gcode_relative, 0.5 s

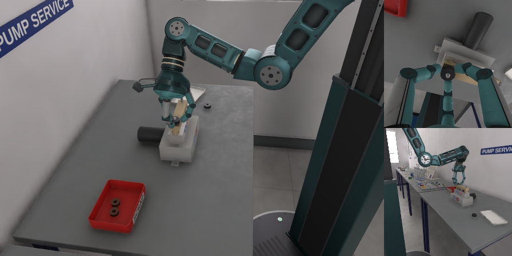R 385 -250 147, 0 0 -100, -71 -71 0, 31, tips 0 -24 152, 20 11 153, -21 12 152. Base. Camera 643 434 687, -33 -71 -62, -90 44 -3

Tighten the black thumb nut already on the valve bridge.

G91 G1 X0.0 Y0.0 Z0.0 A0.0 B0.0 C0.0 S7.0
M100 (thumb) 0.0 29.5 -16.6
M100 (index) -35.9 -20.8 -27.8
M100 (middle) 35.8 -21.3 -26.4
